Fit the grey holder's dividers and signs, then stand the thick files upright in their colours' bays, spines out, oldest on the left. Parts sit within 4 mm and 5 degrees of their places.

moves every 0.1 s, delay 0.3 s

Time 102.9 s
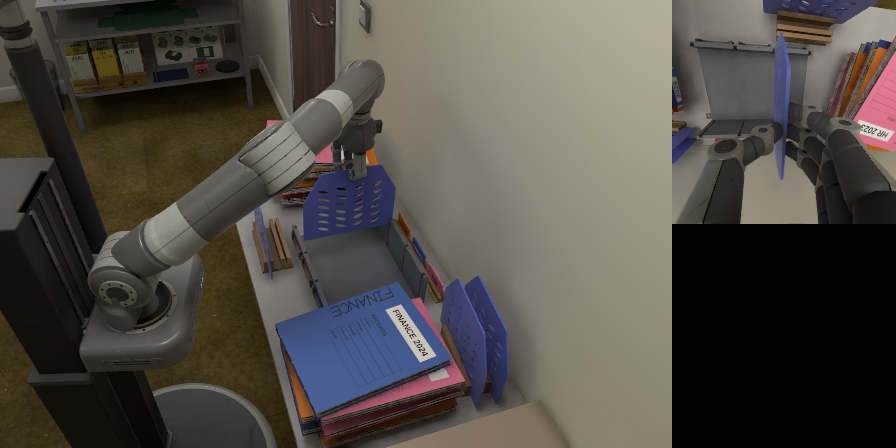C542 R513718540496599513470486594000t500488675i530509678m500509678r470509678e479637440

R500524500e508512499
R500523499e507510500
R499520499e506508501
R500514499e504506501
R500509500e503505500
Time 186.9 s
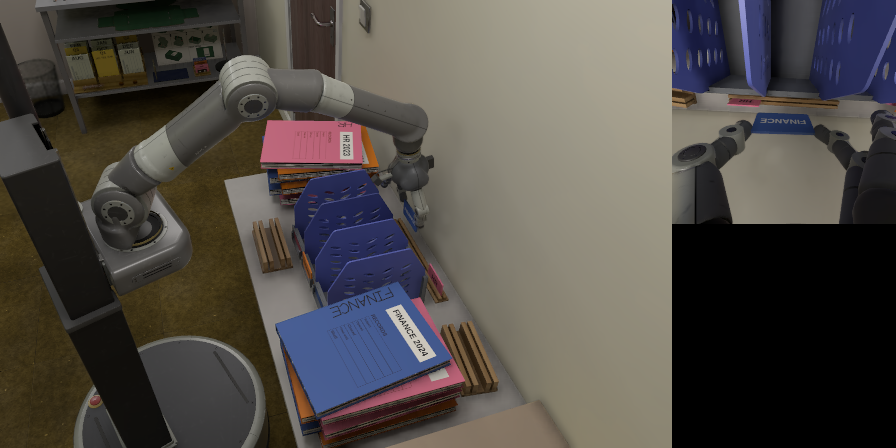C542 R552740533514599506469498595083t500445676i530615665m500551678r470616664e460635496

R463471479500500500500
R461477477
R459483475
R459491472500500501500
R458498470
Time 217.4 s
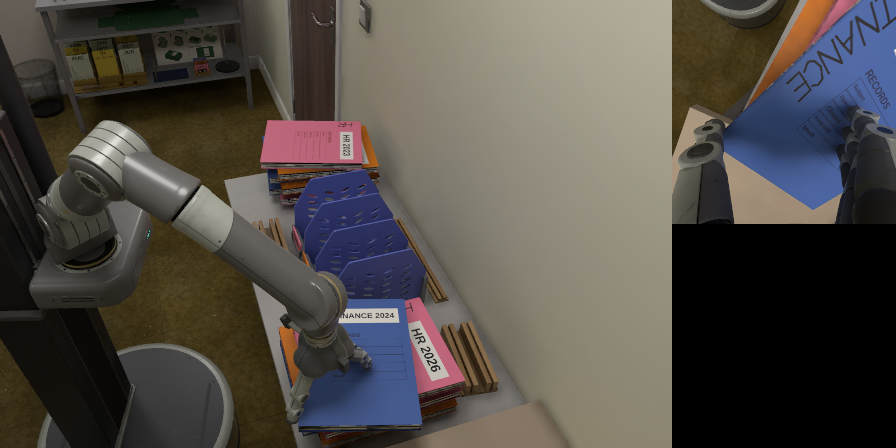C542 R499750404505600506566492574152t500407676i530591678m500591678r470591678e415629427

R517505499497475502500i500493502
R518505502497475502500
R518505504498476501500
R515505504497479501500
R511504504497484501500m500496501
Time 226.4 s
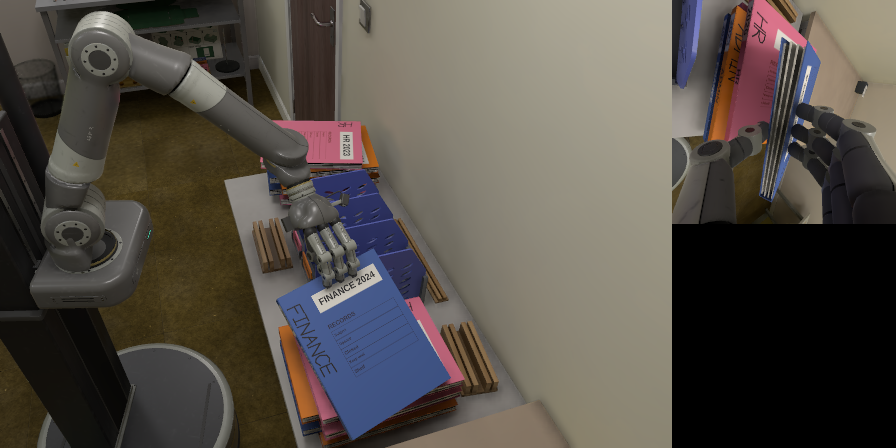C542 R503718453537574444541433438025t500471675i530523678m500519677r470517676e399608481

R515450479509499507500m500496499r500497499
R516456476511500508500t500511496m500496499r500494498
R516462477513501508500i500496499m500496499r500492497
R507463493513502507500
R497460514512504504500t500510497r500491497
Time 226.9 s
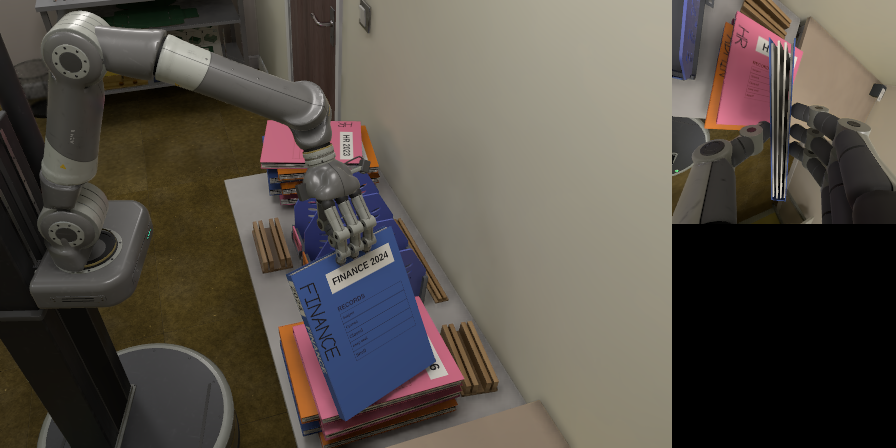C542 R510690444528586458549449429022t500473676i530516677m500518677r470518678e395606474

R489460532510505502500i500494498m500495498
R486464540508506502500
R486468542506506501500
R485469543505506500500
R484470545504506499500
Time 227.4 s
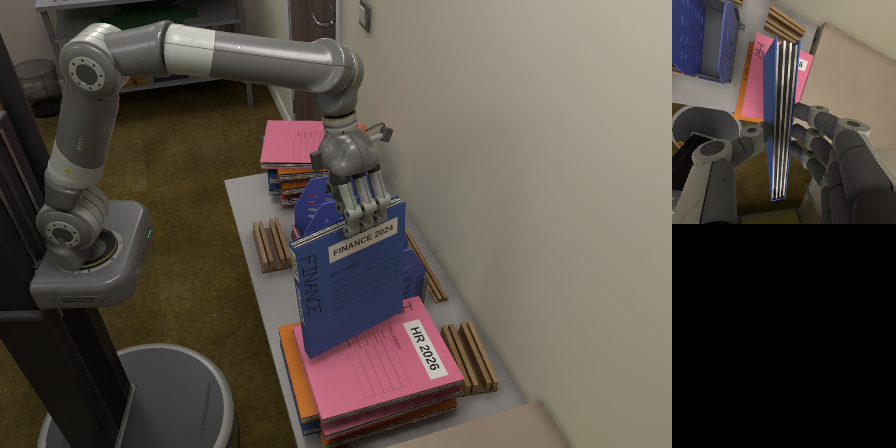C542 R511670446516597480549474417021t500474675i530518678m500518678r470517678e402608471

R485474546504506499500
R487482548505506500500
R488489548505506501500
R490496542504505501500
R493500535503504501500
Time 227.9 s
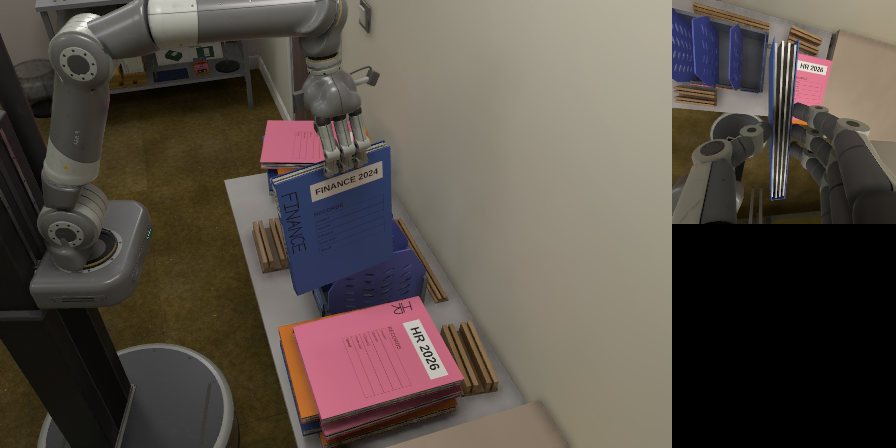C542 R503655470515598488539483409021t500473675i530517678m500517677r470517678e396606475

R494501526503503500500
R496500517
R497498509501500500500
hold
hold
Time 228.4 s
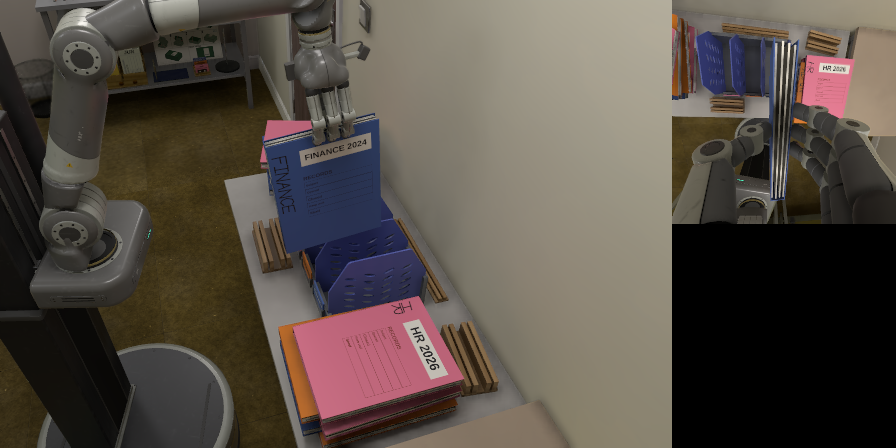C542 R498654492513599494530490405021t500473676i530517678m500517677r470517678e394606479

hold
hold
hold
R505507501500501498500t500517495i500491497m500493498r500489496
R511518502500501496500t500520493i500489496m500491497r500487495
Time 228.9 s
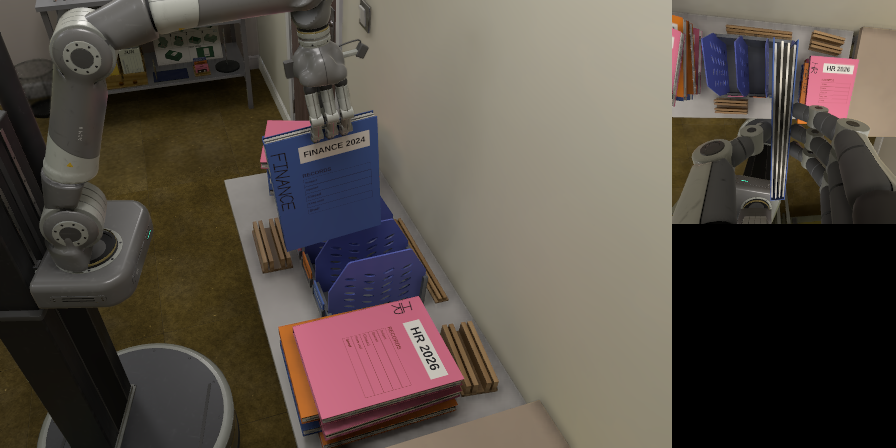C542 R498654494513599495530491405021t500473676i530517678m500517677r470516678e394606479

R517530504500500496500t500520493
R520537506500500498500t500520493i500488495m500491497r500487495
R521541507
R521541507
R521540507
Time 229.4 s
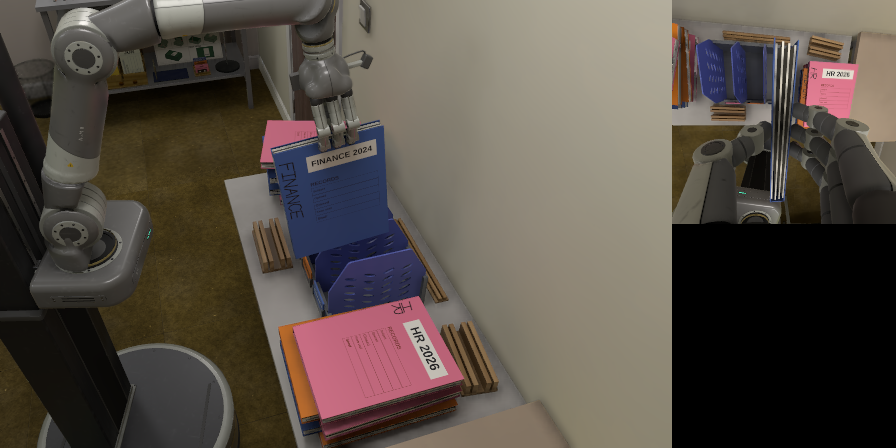C542 R503663495516598494529490405020t500473676i530517678m500517677r470516678e395606479

R522539507500500500500e525512502
R524535508499500503500e534519504
R527528508498500505500
R528522510498500506500
R526518509498500507500
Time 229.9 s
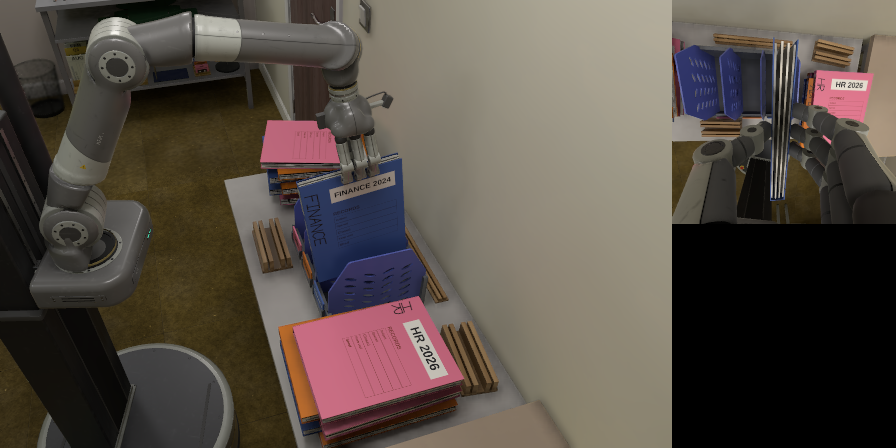C542 R515687499516599494529489405020t500473676i530516678m500516677r470516678e408612482

R516518506499500505500
R507519502
R500518500
R498519499
R498519499500500500500
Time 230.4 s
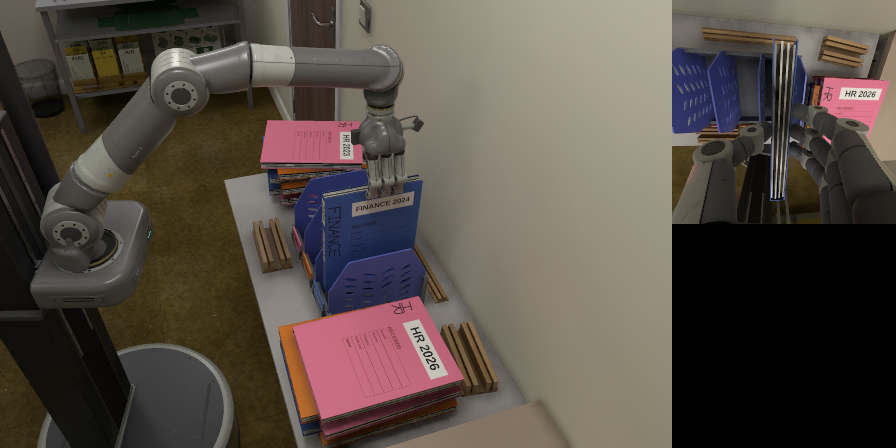C542 R529702504503599490530490405020t500473676i530516678m500516677r470516678e430628488

R498516500
R499508500
R499500500
hold
hold
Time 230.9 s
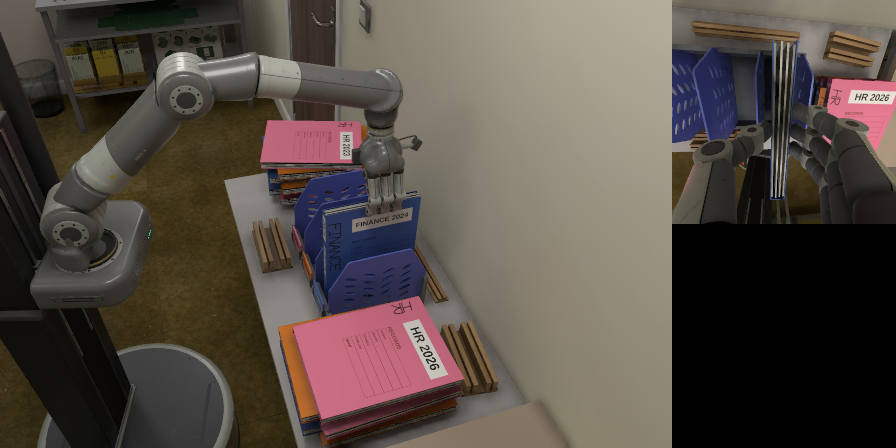C542 R528714504503599490530489405020t500473676i530516678m500516677r470516678e431629488

R499497500
hold
R499498499
R499499499499499501500
R499500499
R500500500i500490496r500486494
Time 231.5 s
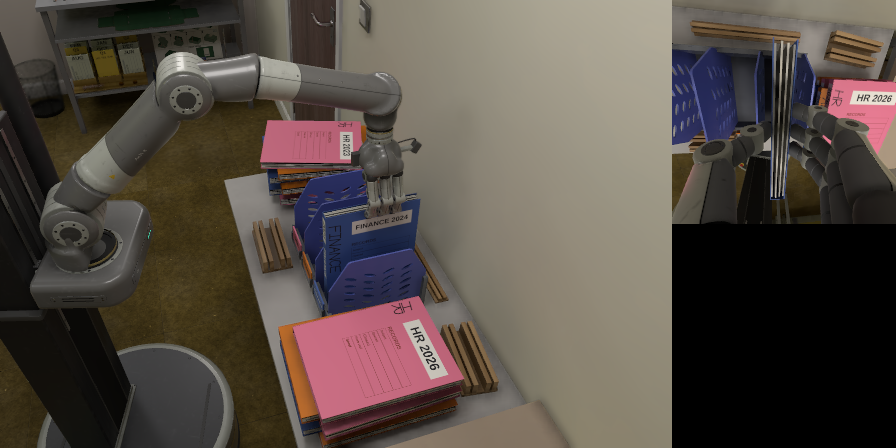C542 R528715504504599490530489405020t500473676i530516678m500516677r470516678e431629488

R499499500
R499501499t500516495i500492497m500494498r500489496
Rt500505498i500497499m500498499r500496498
Rt500499500i500501500m500501500r500501500
Rt500498500i500502500m500502500r500502500
Rt500497500i500503500m500503500r500503500
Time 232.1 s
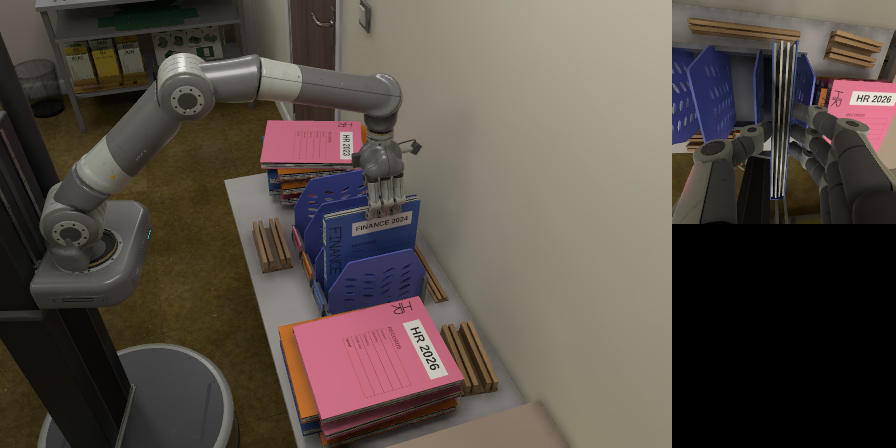C542 R529716503503599489531489406020t500473676i530516678m500516677r470516678e432630488

Rt500497500i500503500m500504500r500504500
Rt500497500i500503500m500503500r500503500
Rt500501500
Rt500503500
R499498501
R499497501
R500497501
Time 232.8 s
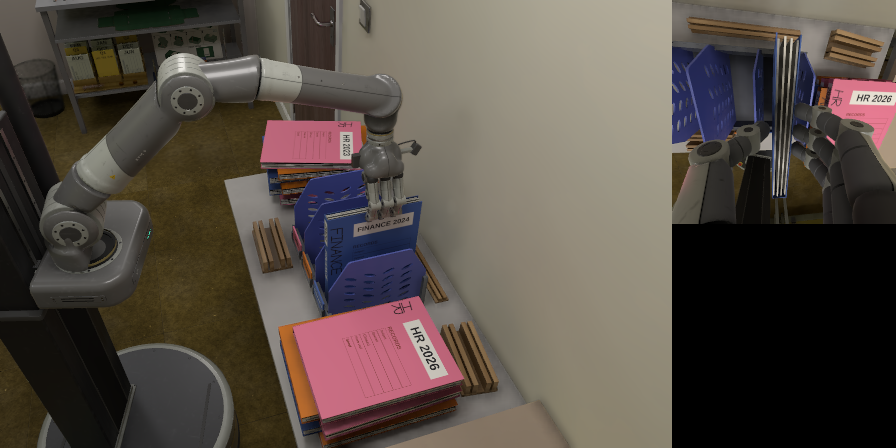C542 R528716503503599489531489406029t500468676i530521678m500521678r470521678e432630488

hold
R500500500
hold
hold
hold
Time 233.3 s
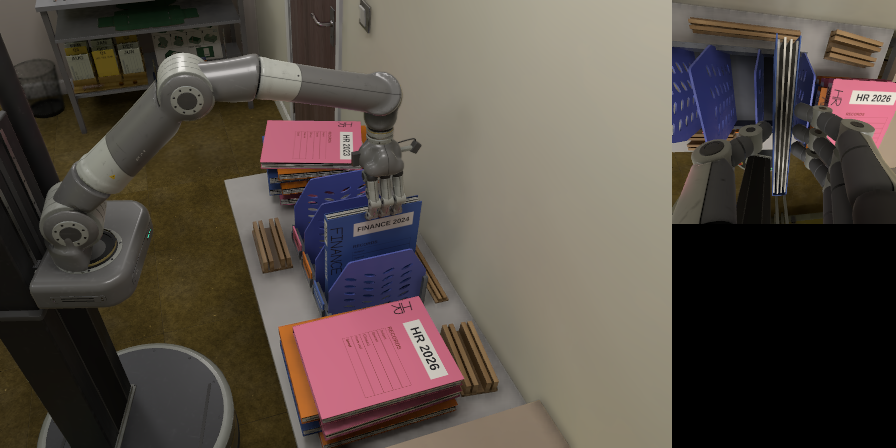C542 R528715504503599489531489406027t500471676i530522678m500521678r470521678e431630488

R500493500
R500486500
R499484500
R500487500i500504500m500504500r500505500
R500492500
R500497499
Ri500502500
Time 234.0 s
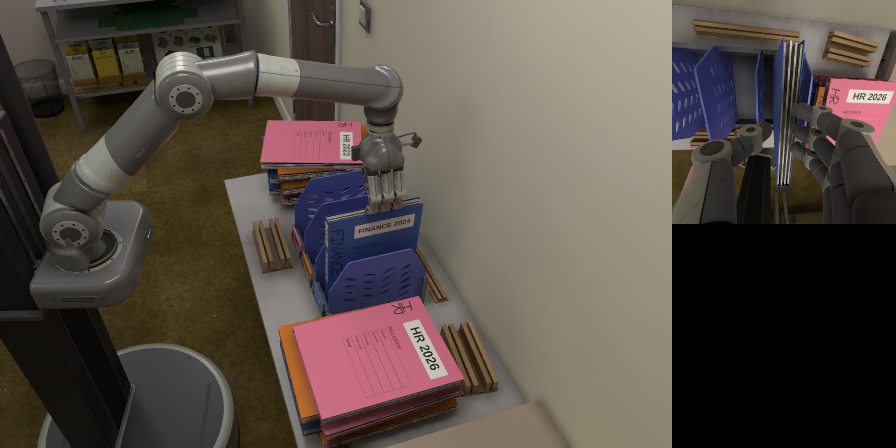C542 R528710504503599489531489406027t500472676i530522678m500521678r470521678e431629488

Rm500501500
hold
hold
hold
hold
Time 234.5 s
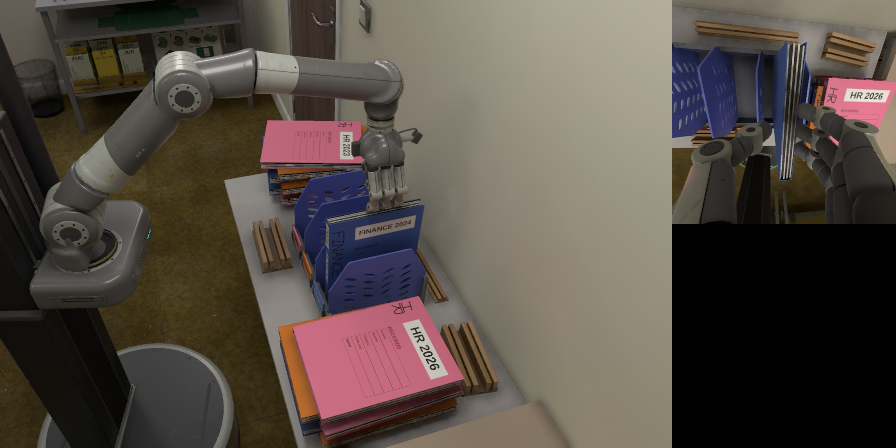C542 R528708503503599489531489406031t500471676i530526678m500525678r470526678e430629488

hold
hold
hold
hold
hold
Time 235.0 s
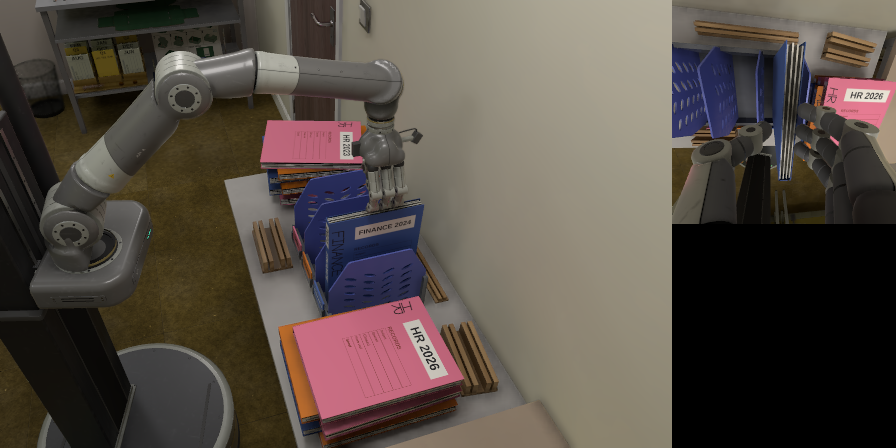C542 R528708504503599489531489406031t500471676i530526678m500526678r470526678e431629488

hold
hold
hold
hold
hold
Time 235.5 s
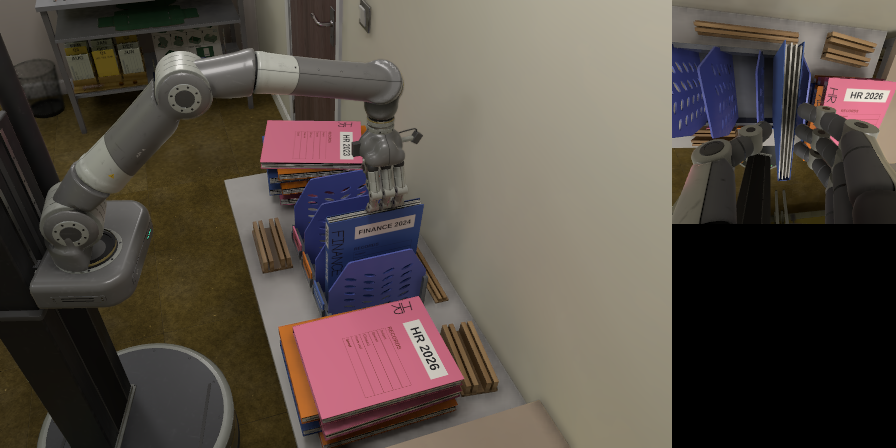C542 R528708504503599489531489406031t500471676i530526678m500526678r470526678e431629488

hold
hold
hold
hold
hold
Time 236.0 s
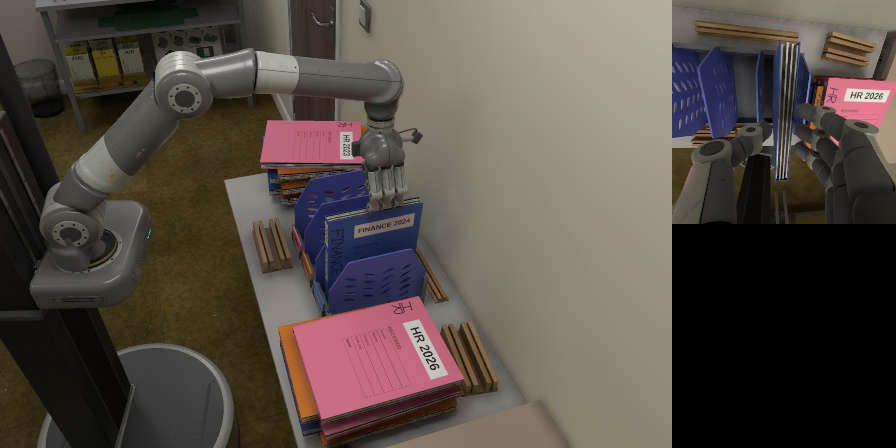C542 R528708504503599489531489406031t500471676i530526678m500526678r470526678e431629488

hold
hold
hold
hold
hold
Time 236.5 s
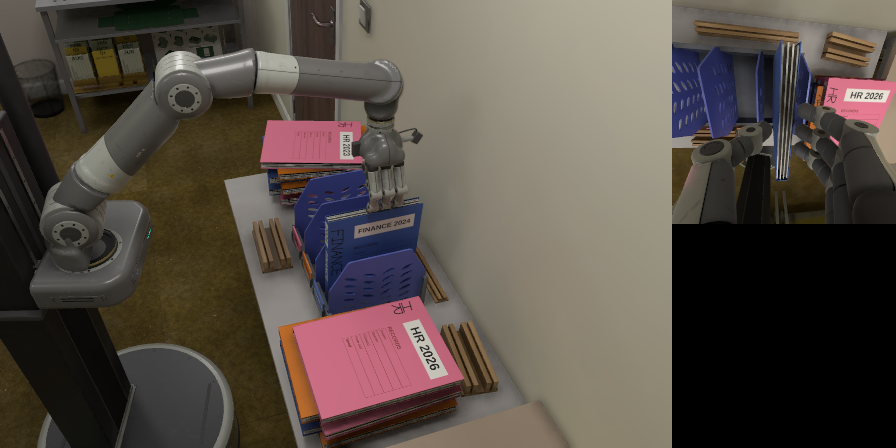C542 R528708504503599489531489406031t500471676i530526678m500526678r470526678e431629488

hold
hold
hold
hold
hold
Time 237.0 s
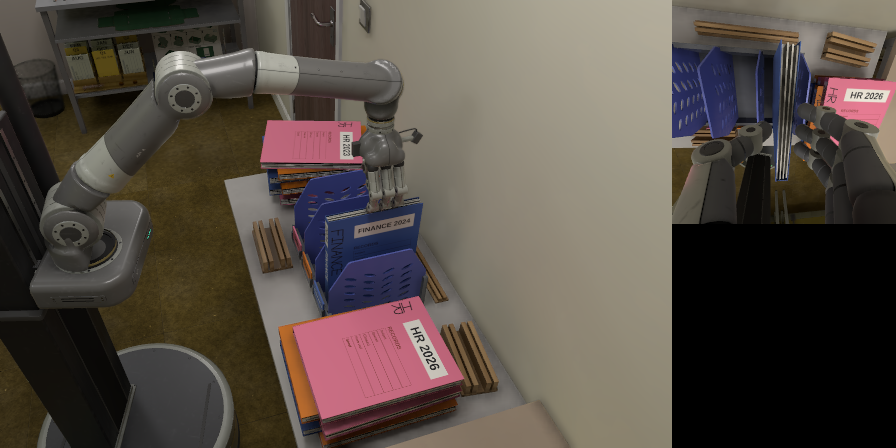C542 R528708504503599489531489406031t500471676i530526678m500526678r470526678e431629488

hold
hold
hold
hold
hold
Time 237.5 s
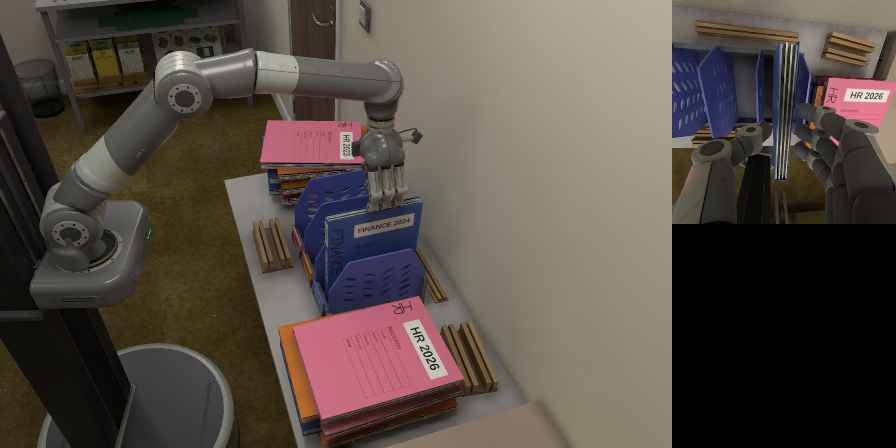C542 R528708504503599489531489406031t500471676i530526678m500526678r470526678e431629488

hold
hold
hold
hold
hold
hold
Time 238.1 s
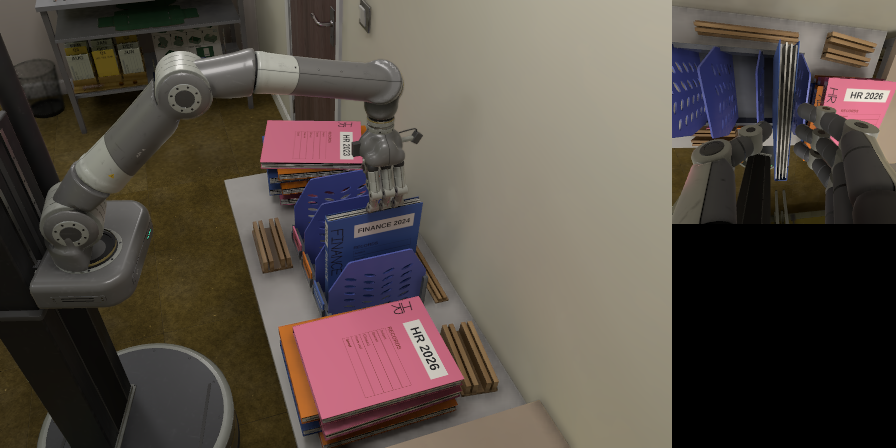C542 R528708504503599489531489406031t500471676i530526678m500526678r470526678e431629488

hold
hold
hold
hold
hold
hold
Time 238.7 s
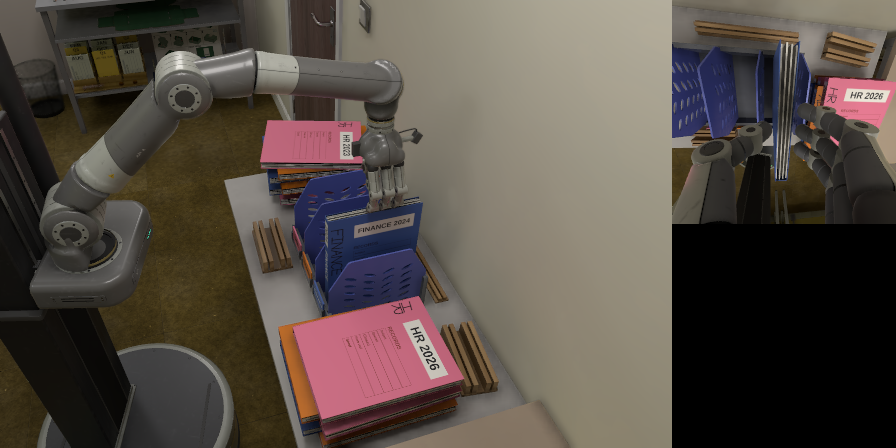C542 R528708504503599489531489406031t500471676i530526678m500526678r470526678e431629488

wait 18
R500499500
Rt500501500m500501500
R503501498t500504499i500499500m500499500r500498500
R505504496501500500500t500506498i500498499m500498499r500497499
R504504497t500504499i500498500m500498500
Rt500499500i500499500m500500501r500500499
R499500500t500497501i500501501m500501501r500502501
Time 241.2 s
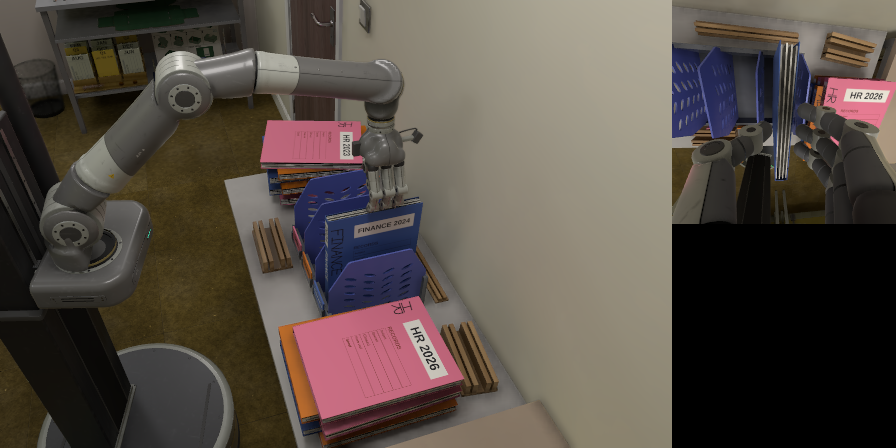C542 R529708503503599489531489406030t500472676i530526678m500526678r470526678e431629488

Rr500502501
Rt500498501i500501500
hold
R500501500t500499500
R500507500
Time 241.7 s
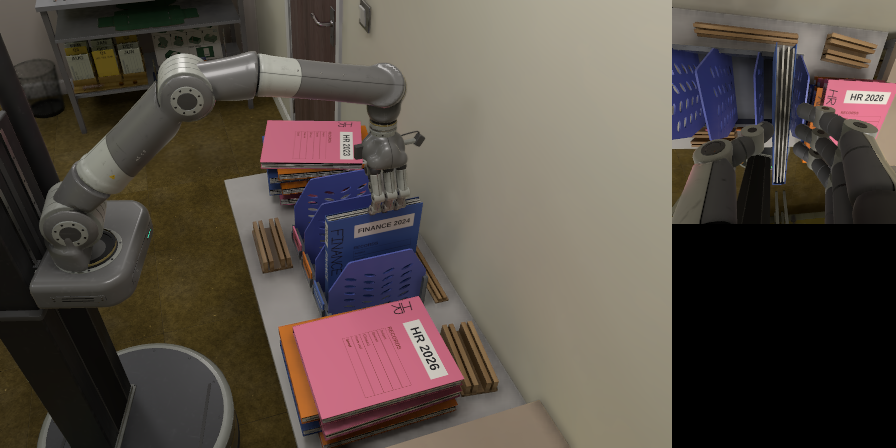C542 R529709503503599490531490405028t500474676i530525678m500525678r470525678e432630487

R500514500
R500517500
R500515500
R500509500
hold
hold
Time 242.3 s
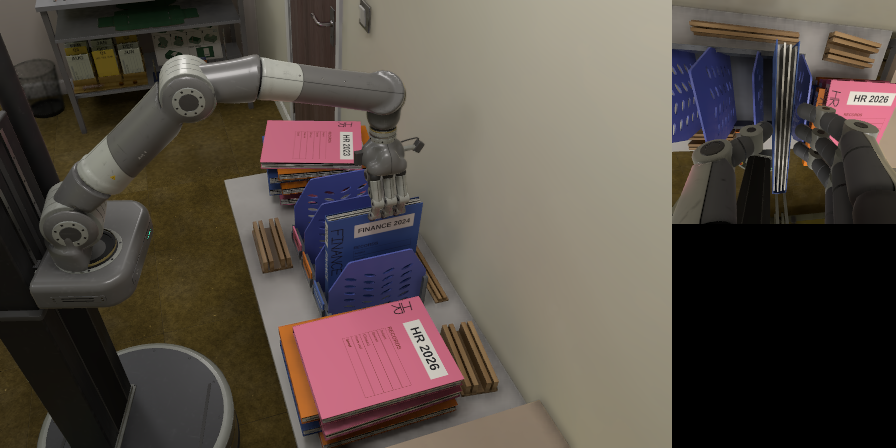C542 R529714503503599490531490405029t500473676i530526678m500525678r470526678e432631487

Rt500504500i500496500m500495500r500496500
Rt500505500i500495500r500495500
Rt500505500m500495500r500495500
Rt500501500i500495500m500494500r500495500
R500500499t500501500i500499500m500499500r500499500
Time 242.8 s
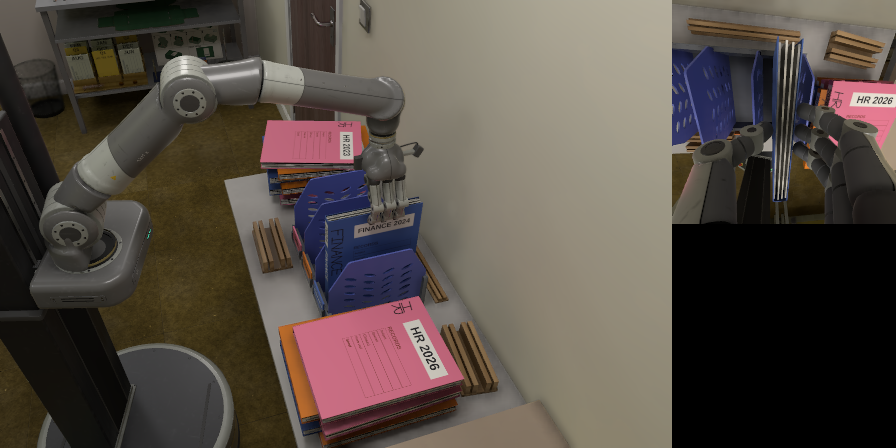C542 R530717503503599490531490405026t500474676i530524678m500523678r470524678e433631488

Rt500509497i500497498m500496498r500496498
Rt500517493i500493497m500493496r500493497
Rt500522491i500490497m500489496r500490497
Ri500490497r500490496
R500496500
R500494500
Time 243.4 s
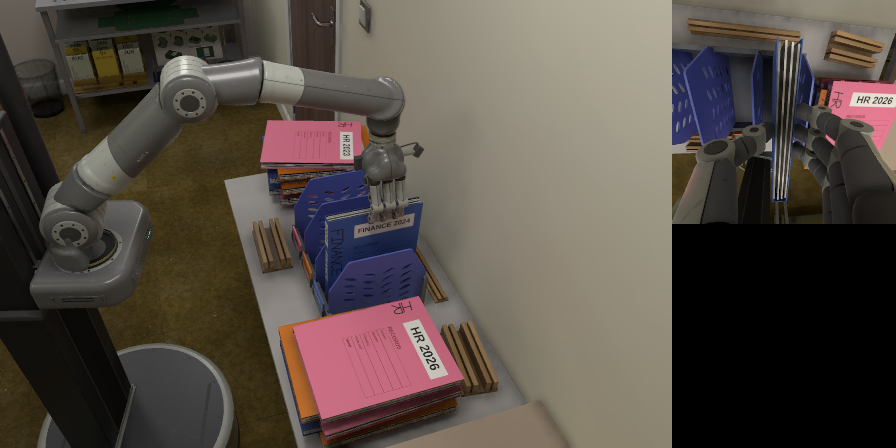C542 R530717503503599490531490405020t500477676i530521677m500520678r470520678e433631487

R500494500
R500494500500500499500
hold
hold
R498497501
R496497503
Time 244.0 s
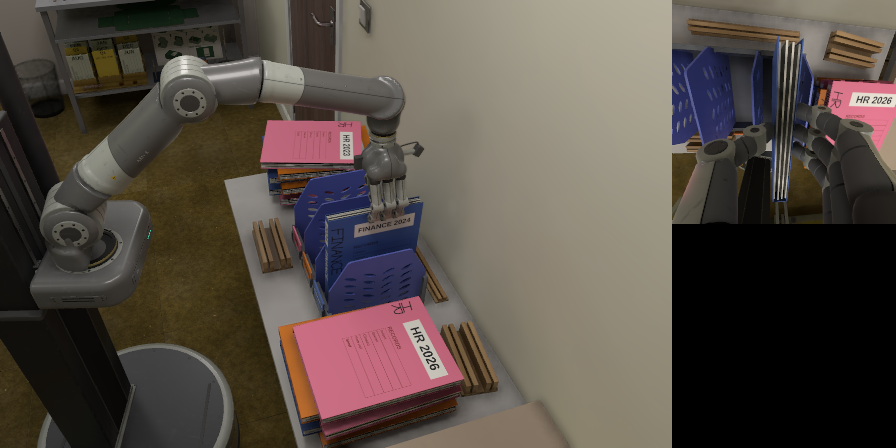C542 R530716503503599490531490405020t500477675i530520678m500520678r470520678e432631487

R496496504
R496497503
R497496502
R498496501
R499497501
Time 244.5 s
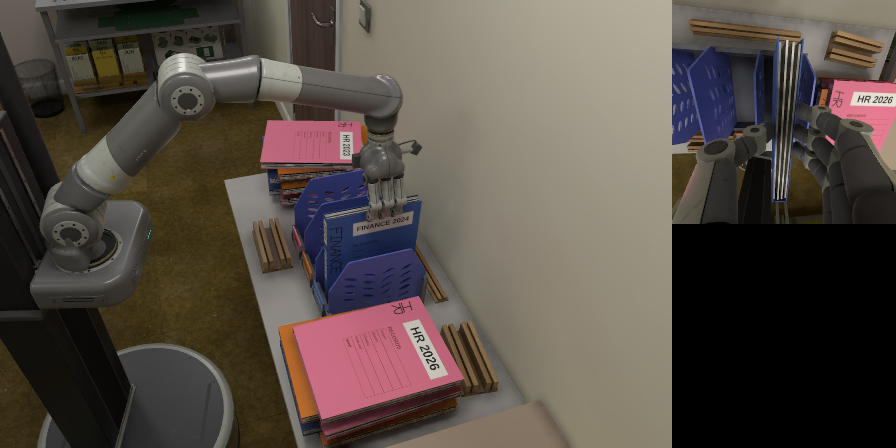C542 R529716504503599490531489405020t500477675i530520678m500520678r470520678e432630488

R499501501t500515494i500493497m500492497r500493497
Rt500505498i500497499m500497499r500497499
Rt500499500i500501500m500501500r500501500
Rt500498500i500502500m500502500r500502500
Rt500497500i500503500m500503500r500503500
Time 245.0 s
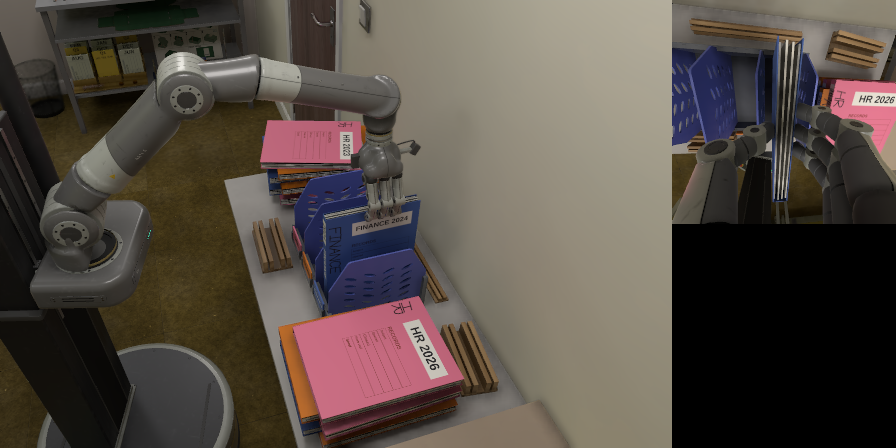C542 R528716504504599490531489405020t500477675i530520678m500520678r470520678e431630488

Ri500503500m500503500r500503500
hold
R500500500i500502500m500503500r500502500
Rt500499500m500502500
R500498500i500501500r500501500
R499496501t500499500r500501500
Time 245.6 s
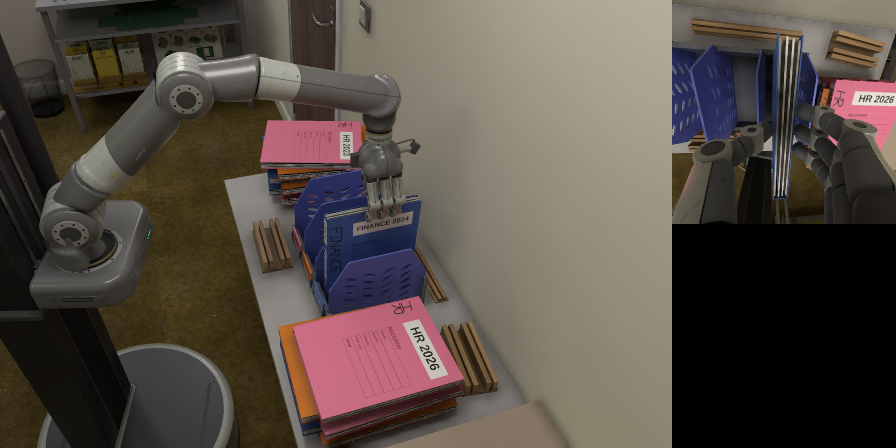C542 R528716504503599490531489405028t500473676i530525678m500524678r470524678e431630488

hold
R500499500
hold
hold
hold
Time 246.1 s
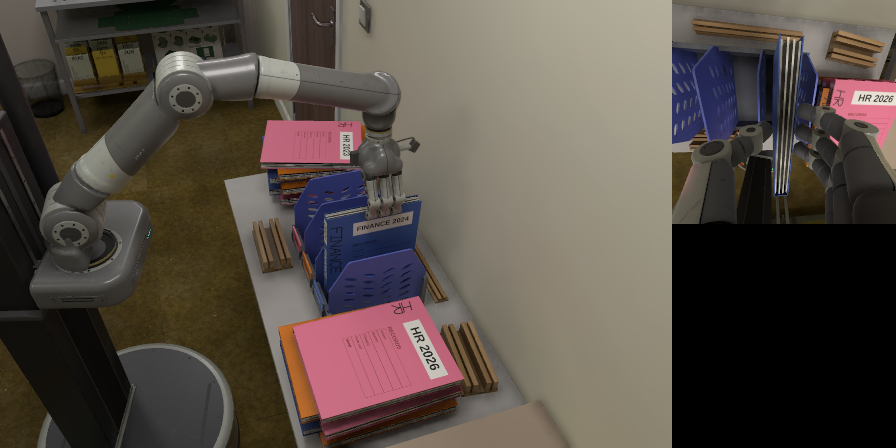C542 R528715505503599490531489405031t500472676i530526678m500526678r470526678e431629488

hold
R500486500t500491500i500509500m500508500r500509500
R499473496500499500500t500496500i500505500m500504500r500504500
R494473478501494500500t500489500i500511500m500511500r500511500
R490482460502488500500t500496500i500503500m500504500r500503500
R488492450502487501500t500489500i500510500m500510500r500510500
R487502449502487501500t500496500i500503500m500503500r500503500
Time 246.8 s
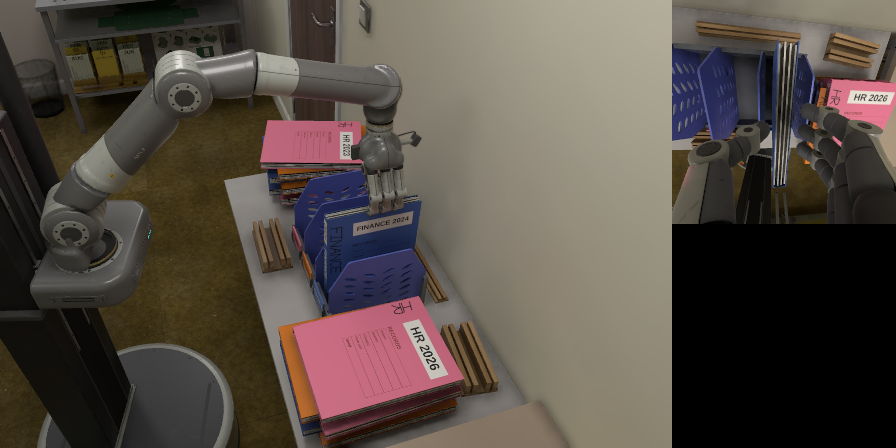C542 R528709504504599490532489406040t500467676i530531678m500531678r470531678e430628488

R486514453501487501500t500490500i500510500m500510500r500510500e487489473
R485522455500487501500t500497500i500503500m500503500r500503500e489491476
R484529459500488501500t500489500i500511500m500510500r500511500
R484534464501488501500t500496500i500503500m500503500r500503500
R484538467500488501500t500489500i500510500m500510500r500510500
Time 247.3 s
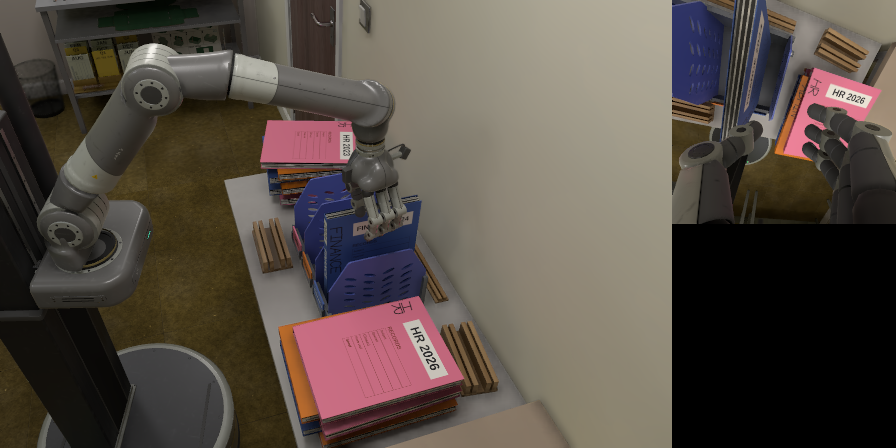C542 R521707479505600494553492416059t500458676i530540678m500540678r470540678e421620474

R483538467500489501500t500496500i500503500m500504500r500503500
R483538468500489500500t500489500i500511500m500511500r500511500
R483538467500488500500t500484500i500516500m500516500r500516500
R484539468500488500500t500479500i500521500m500522500r500523500
R485538471500489500500t500474500i500521500m500523500r500526500
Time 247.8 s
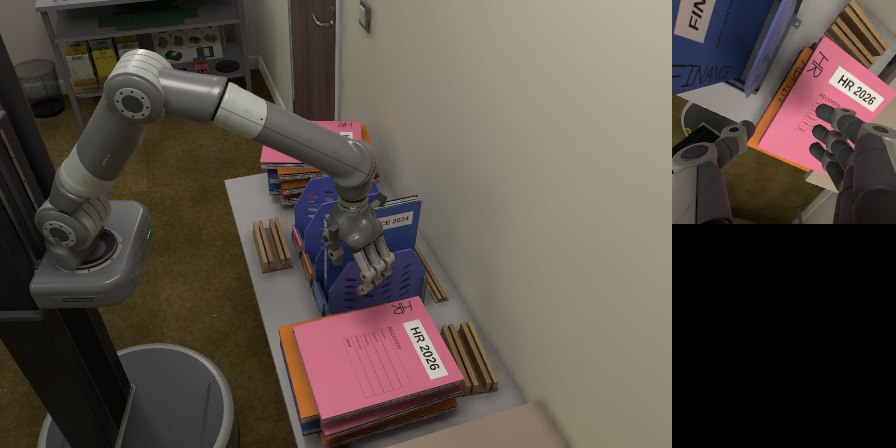C542 R512726458504600496572494431080t500447676i530551678m500551679r470551678e419618465

R489532481500492500500t500475500i500524500m500525499r500525499
R494525491500495500500t500481499m500517499
R498514497499497499500t500490499i500510499m500508499
R499505499m500502500
R499500499500500500500t500498500
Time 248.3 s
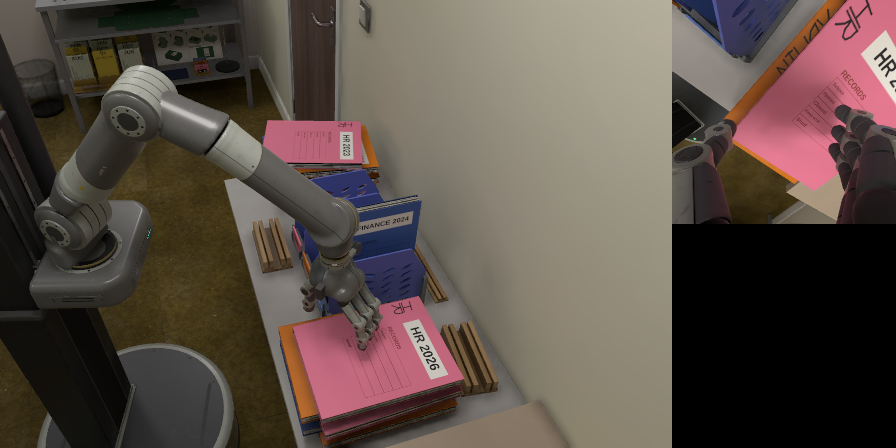C542 R504747443505600497585495447141t500418677i530580679m500582679r470584679e421621456

hold
hold
hold
R500507500
R501514500
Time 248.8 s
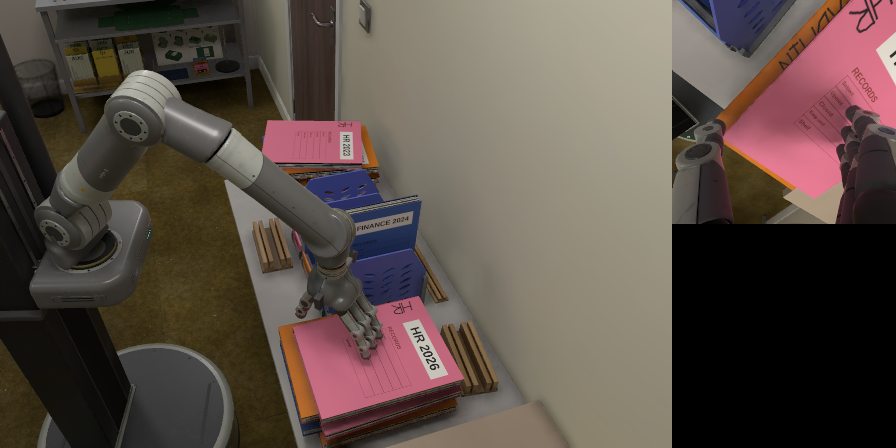C542 R504751442505600497586494450152t500407676i530590678m500591678r470591678e422622455

R501517500
R500514500
R496508497500495500500
R493506492500490501500m500499500
R491505488501485502500r500499501
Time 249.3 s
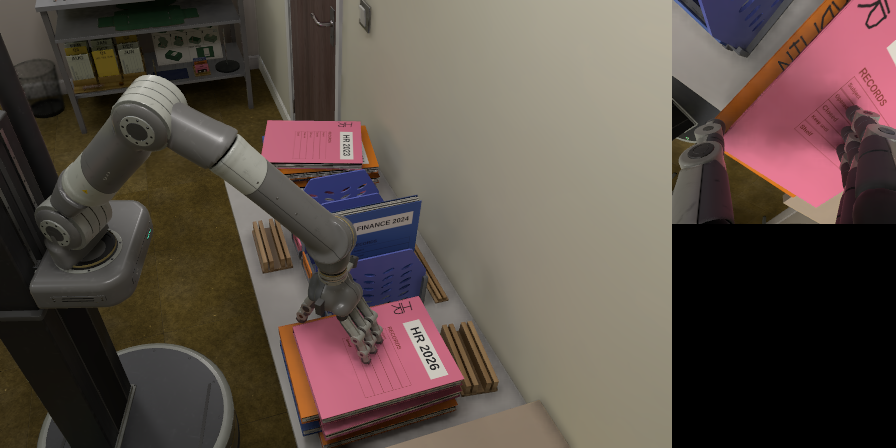C542 R504756442505600497586494450152t500407676i530590678m500591678r470591678e425624454

R488505484501480502500i500498501m500497501
R485505481501477502500r500498501
R484505480500475502500t500499499i500497502r500497501
R483505479500474502500i500496502m500496502r500496502
R484505477500474502500m500495502
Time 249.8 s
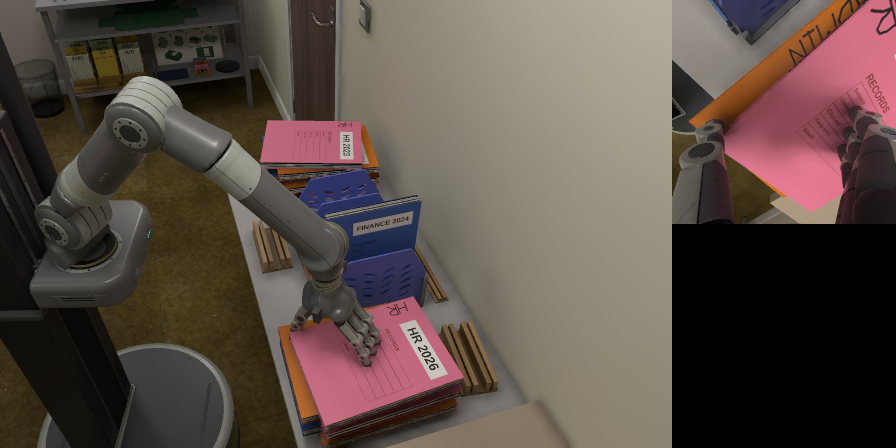C542 R501757438508600497593492464152t500408676i530593677m500593677r470593677e422623451

R485504477501474503500t500497498i500494503r500495502
R487504478500474503500t500496498m500494502
R491505478500474503500i500493503r500495502
R493504480500473503500t500495498m500494502r500495502e496510476
R496504479500473503500i500493502m500495502
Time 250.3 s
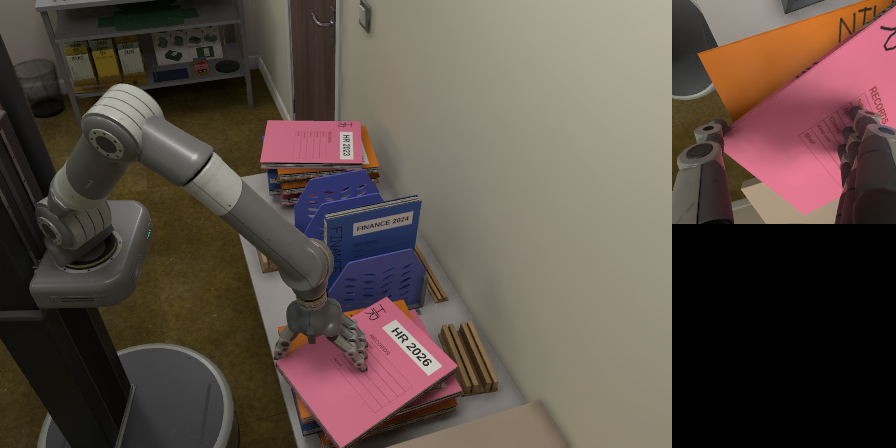C542 R495757427508600500600492499152t500410677i530593677m500592677r470593678e416622442

R498505479499473504500i500493502r500496501
R500505481499473504500
R502505483499473504500i500494502
R504505482498472503500t500497499
R505505482498472503500m500497502
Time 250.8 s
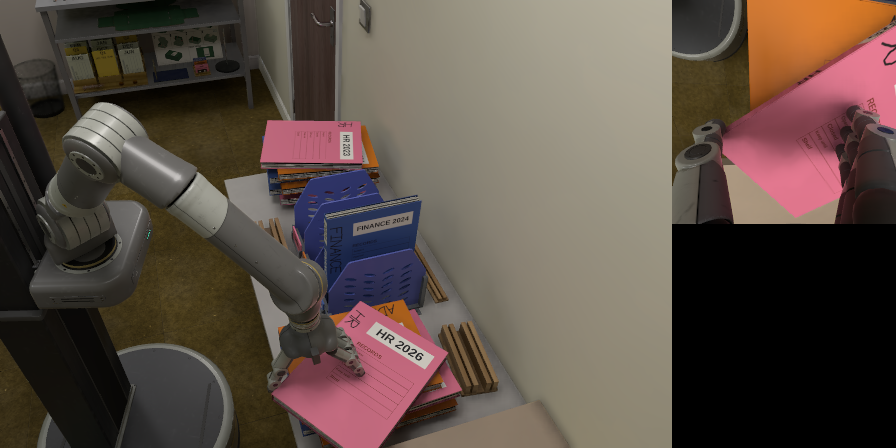C542 R493757415509600502594491534152t500407676i530591678m500590678r470590678e413625431

R506505482498471504500r500499501
R508505481498472504500m500498501
R509505482498472503500t500499500
R509505484497471503500t500500499r500500501
R510505485497471502500t500501500i500496502
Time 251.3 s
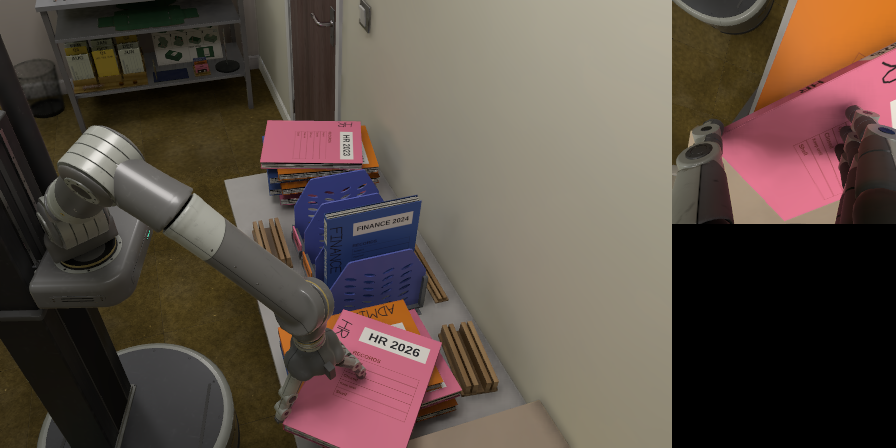C542 R495757406507600505576491565152t500405675i530590678m500590679r470589678e413631423

R512505488497471502500t500502500m500498501r500499500
R512505491497471503500i500496502r500499500
R514505493497472502500
R515504495496472502500t500501501r500499500
R515505499496473501500
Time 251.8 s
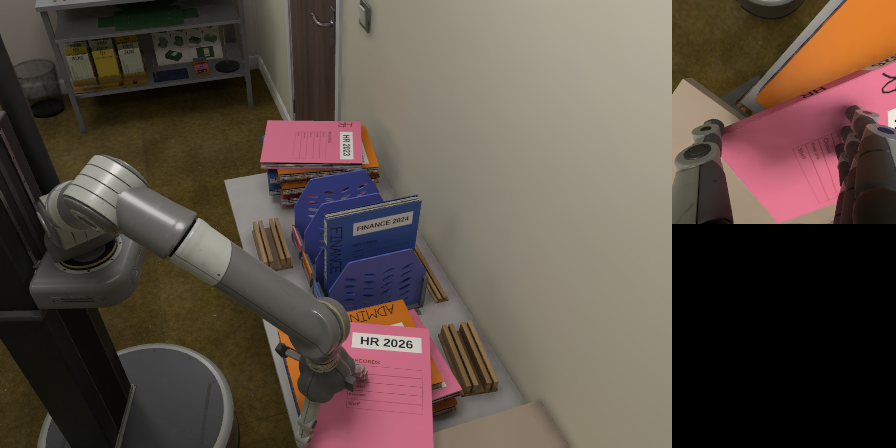C542 R501757397505600508547491588152t500406675i530590678m500590678r470590679e415638416

R509505514496478501500
R502504530496484501500t500502501
R498505544i500497501
R493505551t500506502i500499500r500502499
R493505549t500508504i500501500m500502499e501485517
